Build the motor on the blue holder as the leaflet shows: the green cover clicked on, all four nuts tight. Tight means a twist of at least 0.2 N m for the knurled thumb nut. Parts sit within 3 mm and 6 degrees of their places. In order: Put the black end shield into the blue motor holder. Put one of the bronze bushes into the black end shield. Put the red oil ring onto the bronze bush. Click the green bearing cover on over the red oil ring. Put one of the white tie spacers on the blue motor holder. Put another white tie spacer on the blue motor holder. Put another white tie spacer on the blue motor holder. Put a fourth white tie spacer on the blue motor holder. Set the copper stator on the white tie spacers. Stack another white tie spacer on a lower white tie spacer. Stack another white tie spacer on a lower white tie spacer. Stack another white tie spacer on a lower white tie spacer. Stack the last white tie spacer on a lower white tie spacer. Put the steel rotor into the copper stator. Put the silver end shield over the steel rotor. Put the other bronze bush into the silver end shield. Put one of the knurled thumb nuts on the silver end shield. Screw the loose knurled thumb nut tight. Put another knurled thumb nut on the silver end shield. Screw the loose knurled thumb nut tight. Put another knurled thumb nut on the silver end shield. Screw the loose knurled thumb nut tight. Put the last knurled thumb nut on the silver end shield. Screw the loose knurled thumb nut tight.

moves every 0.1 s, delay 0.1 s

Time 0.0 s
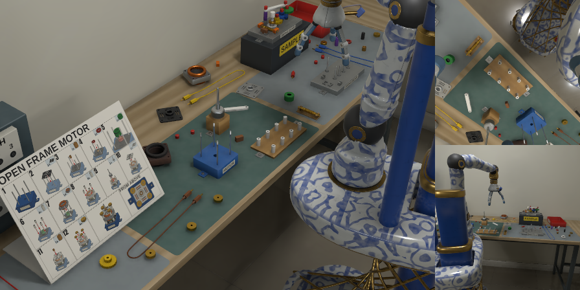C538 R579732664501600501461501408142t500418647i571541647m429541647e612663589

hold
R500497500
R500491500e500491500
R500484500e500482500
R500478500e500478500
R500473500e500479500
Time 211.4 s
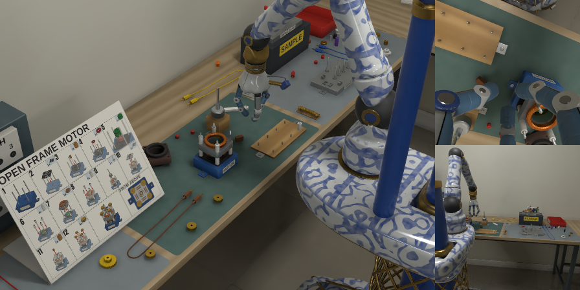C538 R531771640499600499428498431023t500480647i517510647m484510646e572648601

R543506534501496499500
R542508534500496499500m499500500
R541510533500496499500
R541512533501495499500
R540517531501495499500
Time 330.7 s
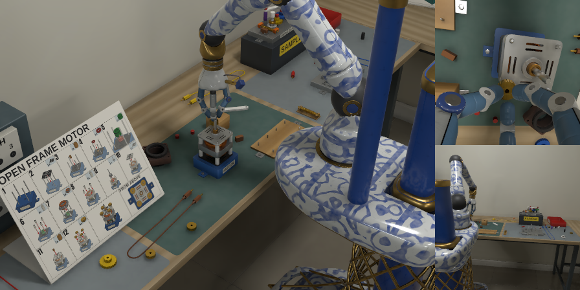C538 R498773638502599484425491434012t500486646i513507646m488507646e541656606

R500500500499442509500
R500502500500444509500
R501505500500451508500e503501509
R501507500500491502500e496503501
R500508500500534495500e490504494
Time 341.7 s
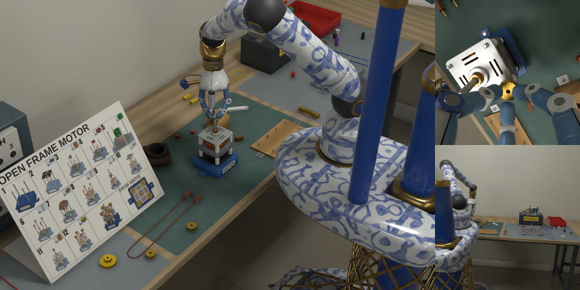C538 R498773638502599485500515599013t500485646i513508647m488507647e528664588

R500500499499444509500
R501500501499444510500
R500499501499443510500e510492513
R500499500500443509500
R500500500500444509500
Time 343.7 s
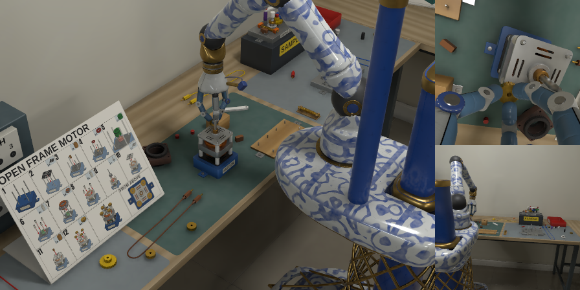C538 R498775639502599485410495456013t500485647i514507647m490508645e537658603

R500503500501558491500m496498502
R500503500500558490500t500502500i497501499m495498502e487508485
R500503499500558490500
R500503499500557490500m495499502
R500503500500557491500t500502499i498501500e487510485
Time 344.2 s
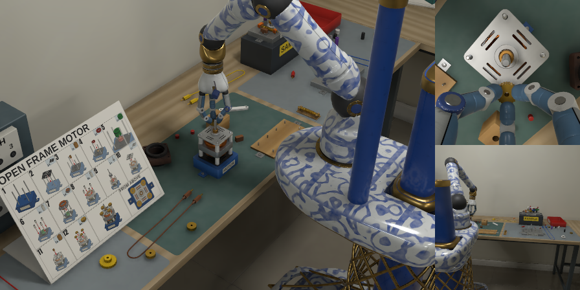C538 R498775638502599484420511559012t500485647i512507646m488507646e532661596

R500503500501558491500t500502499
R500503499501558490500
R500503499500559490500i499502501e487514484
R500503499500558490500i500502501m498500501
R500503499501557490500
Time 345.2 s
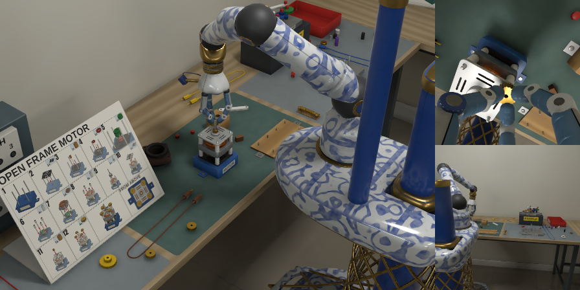C538 R498775639502599485564510576012t500487646i511507646m485508648e523670583

R499502499i503502502m502498499
R500499499t500497501m502498499
R500496498500496500500i503502502
R500494499500476504500i502501501m502498499
R500493500499455507500i501499500m501500499e511487510
R500495500499445509500t500501500i499498499e511487513
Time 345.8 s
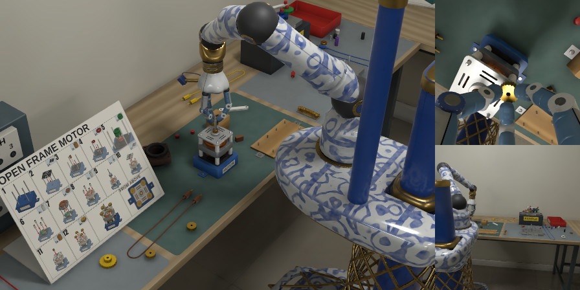C538 R498774638502599485542513590015t500485647i514509648m487506647e526667585

R500498500499443509500m500501500e511488514
R501500500499443509500
R500500501499443510500
R500499501499443510500
R500499500500443509500e510492512
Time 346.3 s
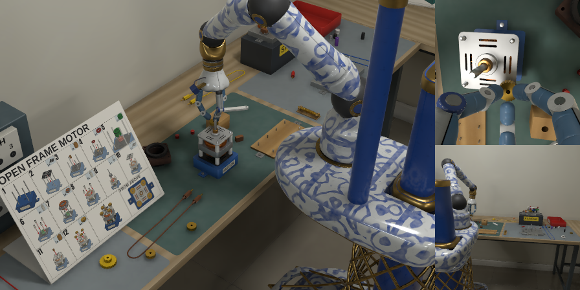C538 R498773638502599484439513578013t500486647i513508647m488507646e533660594

R500500500500444509500
R500500500499443509500
R501499500499442509500e509494513
R501499500499443509500
R500500500499444509500
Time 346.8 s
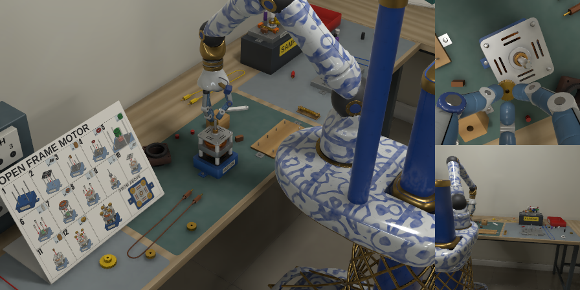C538 R498773638502599485402499481013t500486647i513508647m488507646e538657601

R500500501499444509500
R500500501499443509500e508497510
R501500500500443509500
R500503500500444509500
R500505500499452508500
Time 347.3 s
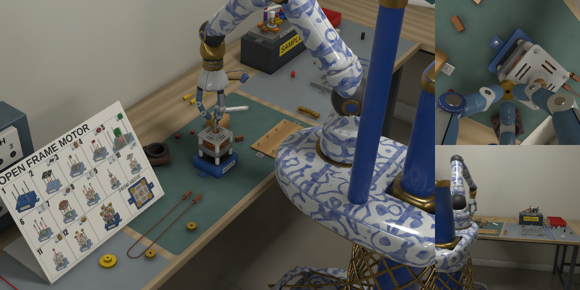C538 R498773638502599485462487409013t500486647i513508647m488507646e542656607

R500507500499491502500
R500507500500534495500e490504493
R500505499501553491500e488505486
R500504499501557490500e489505486
R501503499501559490500e489505486
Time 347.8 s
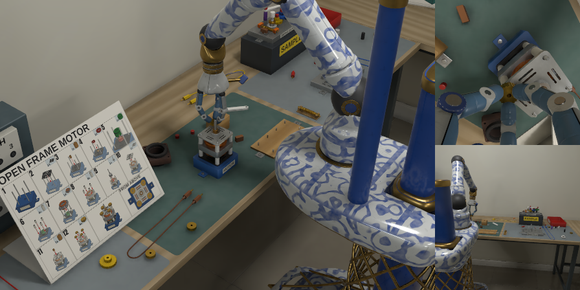C538 R498776638502599485447488416013t500486647i514507647m489508646e539657605

R500503499501558491500i498500499m498499501
R500503499501559491500m497498501
R500503499500558490500m496499502e488508486
R500503499500558490500m496499502
R500503499500558490500t500501499
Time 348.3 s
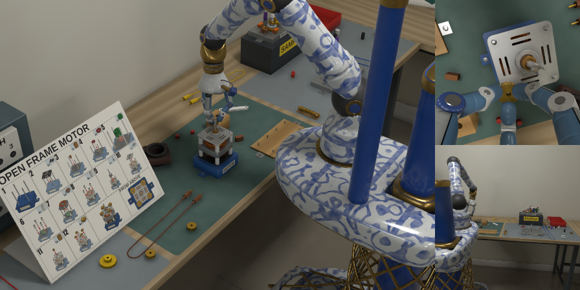C538 R498776639502599485400503509013t500485647i513507647m489507645e534660598

R500503499500558491500i498501500m495500503e487510484
R500503499501558490500
R500503499501558490500i498502500
R500503500500559490500e487512485
R500504500500558491500i499503501
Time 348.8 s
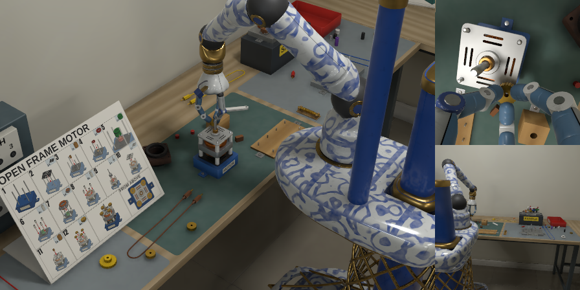C538 R498775638502599485463515592012t500486646i512505646m486507647e528665590

R500504499501558490500i499504501e486514484
R501503499500558490500i500505502e486515483
R501503498500554491500i500505502m500501500
R501503498500534494500i500506502m501500499
Rm502499499
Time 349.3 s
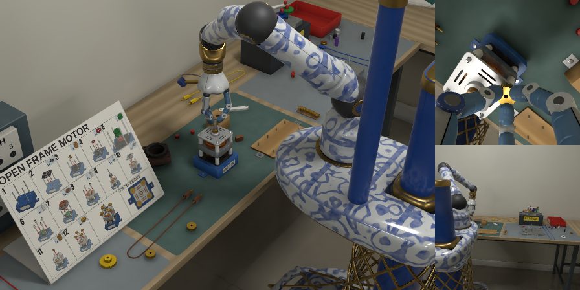C538 R498775639502599485560511579013t500486646i512505645m485508648e523670583

Ri501506502
Ri501506503m502499499
Ri501507503m503499499
R500500499
R500497499500497500500i501507504m503498499
R501495499500477504500i502506503
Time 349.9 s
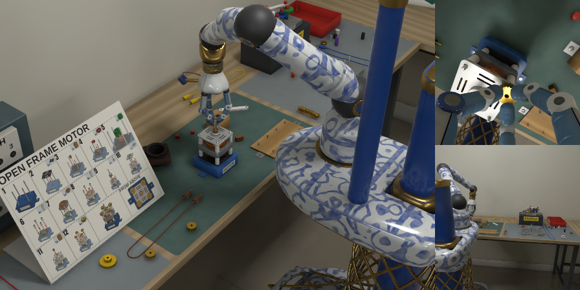C538 R498775639502599485563510577013t500486646i512509647m487508647e523670583

R501493500499455508500i501501501m501500500e511487510
R501495501499445509500i500496498m500501500
R500498501499443509500i499495498m499501500
R500499500499443509500
R500499500500443509500e510490513
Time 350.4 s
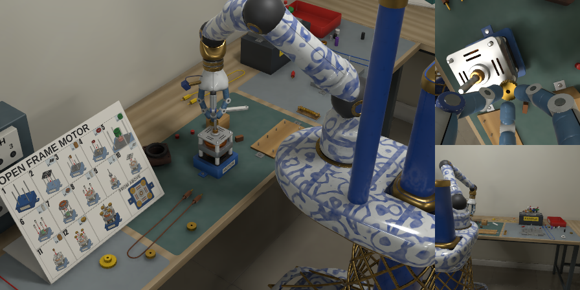C538 R498773638502599484479516597013t500486646i513508647m488507647e530663590

R500499500500443509500
R500500500499443509500
R500500501499443509500e510493514
R500500500499442510500
R500500500499443509500
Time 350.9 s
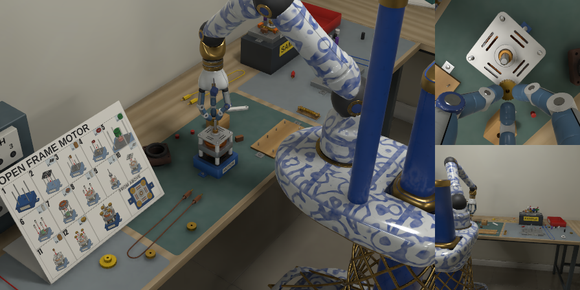C538 R498773638502599485403506525013t500486646i513508647m487507647e536658598

R501499501499443509500e509495512
R500499500499443509500
R500500499499444509500
R500500501499443509500
R501500501499443509500
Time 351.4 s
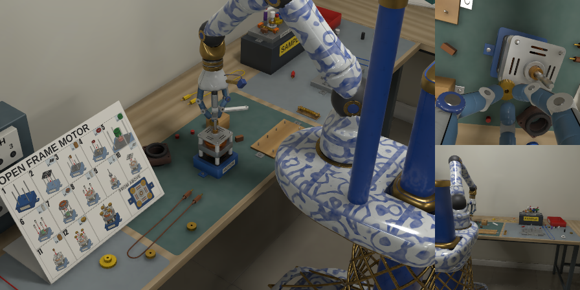C538 R498773638502599484433490426013t500486646i512508647m487507647e540656605

R501503500499443510500e506498510
R500505500500452508500
R500507499500492501500
R500508500500534495500
R500505500501553492500
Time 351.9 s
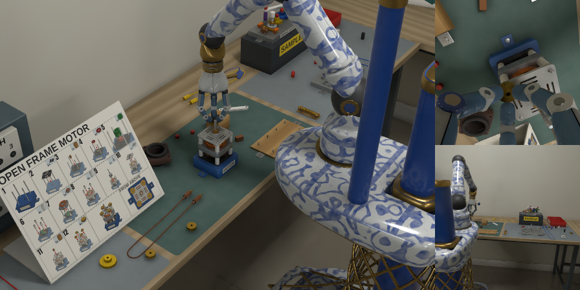C538 R498775638502599484486485402013t500486646i513508647m487508647e541657608

R500503500501558491500e489504486
R500503500501558490500t500500501m499497501
R500503499501558490500m498497501
R500503499501558491500i498502499
R500503499501558491500m498497500e488508485
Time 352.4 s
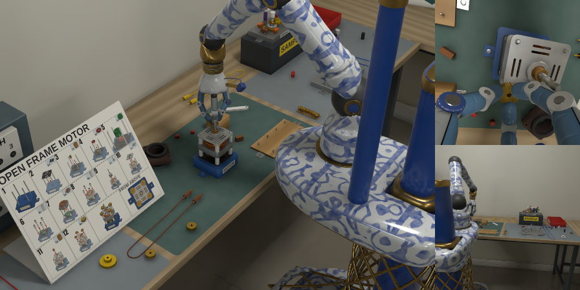C538 R498776638502599485406496466014t500485647i514505647m488509647e536658601

R499503500500559490500i497503499
R499502500500559490500m498496500
R500502500501558491500t500501499i497503500e488510484
R500502499501558491500m499496500
R499503499501558490500t500501499
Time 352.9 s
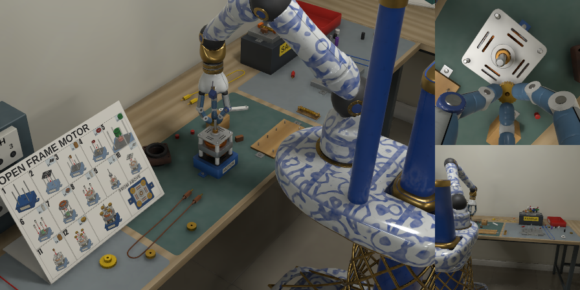C538 R498776638502599485426512567014t500485647i514506646m486507647e530663593

R500503500500559490500e486513484
R500502499500559491500i498502500m501497499
R500502499501558491500
R500502499501558490500i497501500m503498499e488515483
R499502499501554491500m503497499
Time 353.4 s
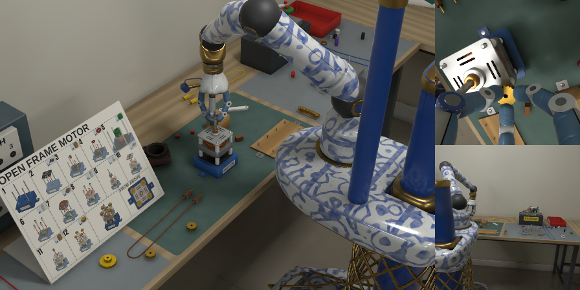C538 R499776639502599485528514595014t500486646i512510647m485507647e524669585

R498502499500534495500i498499500m503497499
R499502499500513498500t500499501i497499499
Ri497499499m504496498
Rt500499501i497499499
R500501499m504496498
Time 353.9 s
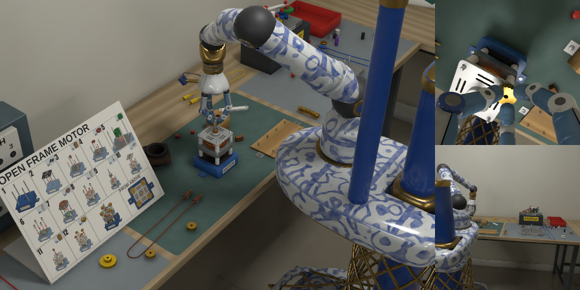C538 R498776639502599485564510576014t500487646i513509647m486508647e522671583

R500498499i496498498
R499495498500496501500t500498501m504496498
R499493499500476504500t500499500m504497498e506492503
R500493500499455507500i498499499e510488509
R501496501499445509500i501500500m499502500e512486513
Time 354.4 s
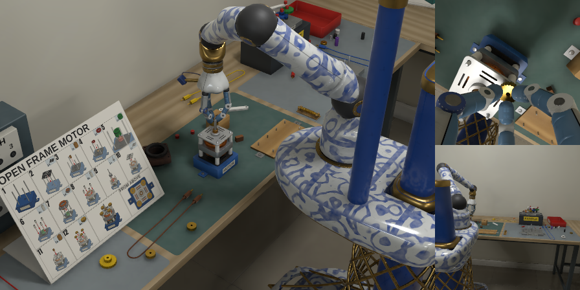C538 R498774638502599485543513590010t500485647i510507646m490504645e525668584

R500498500499443510500t500501500i502500501m498503501e512486514
R500499500499443509500m497503501
R501500501500444509500i502500501
R500500501499443509500m499501501
R500499500499443509500e510492513
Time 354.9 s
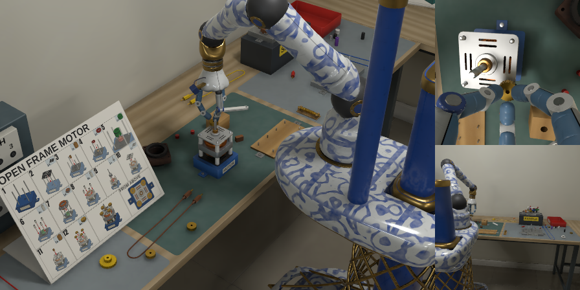C538 R498773638502599485448514584012t500486647i512507647m488507646e531662591

R500499500499443510500
R501500500499444509500
R501500501500443509500
R500500500500443509500e508495511
R500499500499443509500
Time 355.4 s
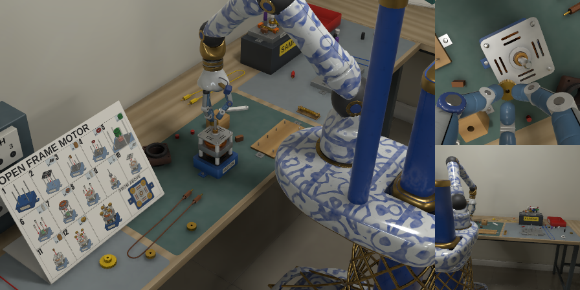C538 R498773639502599485402499481013t500486647i513507647m487508647e537657600

R500499500499444509500
R500500501499444509500
R501500500499443509500e507497511
R501503500499443509500
R500506500499451508500
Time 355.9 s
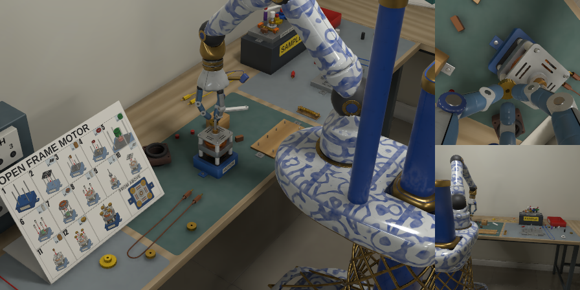C538 R498773638502599485461487409013t500486647i513507647m487508647e541656606

R500507500500492502500
R500507500501535495500
R500505499501554491500e488505487
R500504500501558490500e487506484
R500503500501558490500i499501500m498497501e489506485
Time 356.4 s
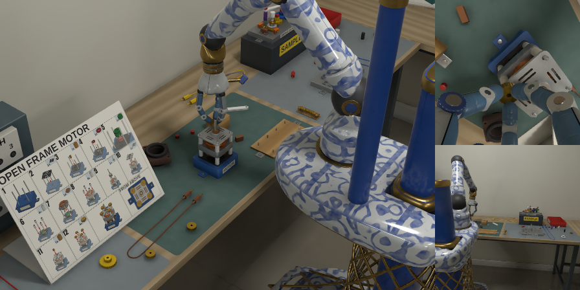C538 R498776638502599485447488416013t500485647i514506647m490510646e538657605

R500503499500558491500m498497500
R499502499501558491500i497503499m498496500
R500503500501558490500i497504500m498495500e488507484
R500503499500558491500i496504500m499496500
R499502499501558491500t500501499e488509484
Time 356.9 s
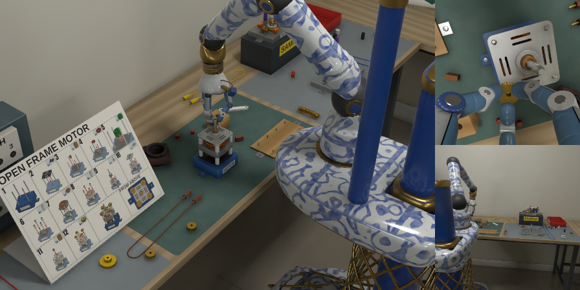C538 R499776639502599485400503508015t500485647i515505647m486508647e533660598

R499502500501559490500i496505500
R499502499501558490500i496505500
R500503500501558491500m503498499e487512484
R500503500500558491500m503497498
R500502499500557491500m503497498
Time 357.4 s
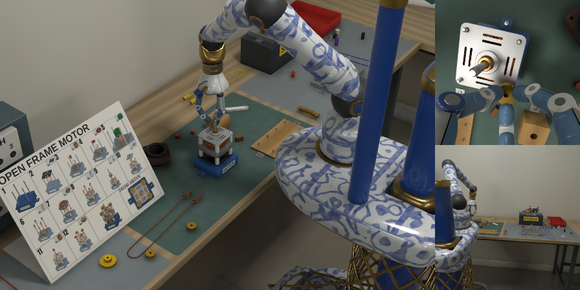C538 R498776639502599485464515592014t500486646i512509647m486508648e527666589

R500502499501558490500t500499501m503495498e487514483
R499502498501558490500m503496498
R498502498501554491500i498499499e489515485
R499502499500534495500i499498499
Ri498498499
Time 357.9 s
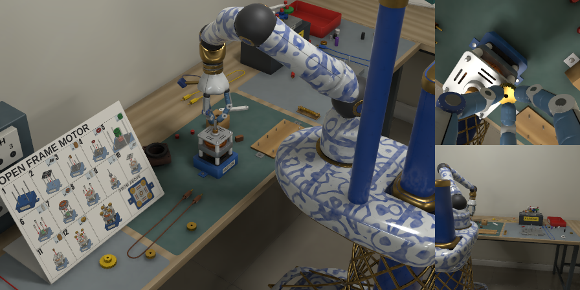C538 R499776639502599485560511579013t500487646i512510647m488509647e522672583

Rt500498502i498497499m502495499
Rt500497502m501495499
R498502499t500494502i500499499m498496499
R499498498t500486501i506502499m492500499
R499493498500498500500t500485501i508503498m491502499
R500492500500481503500t500492500i507503500m493505501
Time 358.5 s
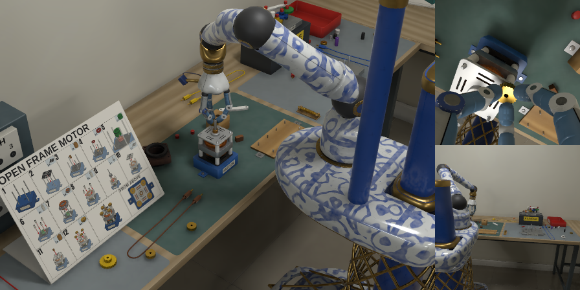C538 R498775638502599484563511577022t500478647i515510646m484506645e523671582

R500494501500463507500t500500499m497504501e508489507
R500497500500455508500t500503499i501501501m500503501e509489508
R500499500500453508500
R501500500499453507500t500502500
R500500500499453507500
